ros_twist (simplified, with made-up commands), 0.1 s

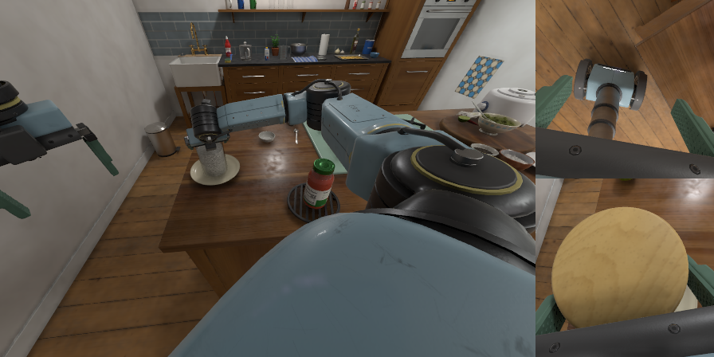R 597 -359 141, 64 -32 -70, -46 -89 -2, 110. L 457 -13 284, 0 0 -100, 0 -100 0, 110. Camera 73 -64 498, 46 -56 -69, -77 -64 0

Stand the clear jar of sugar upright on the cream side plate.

right_twist: {linear: {x: -0.022, y: 0.005, z: 0.062}, angular: {x: 0.00, y: 0.00, z: 0.00}}
right_gripper: {position: 0.110}
left_twist: {linear: {x: 0.000, y: 0.000, z: 0.000}, angular: {x: 0.00, y: 0.00, z: 0.00}}
left_gripper: {position: 0.110}
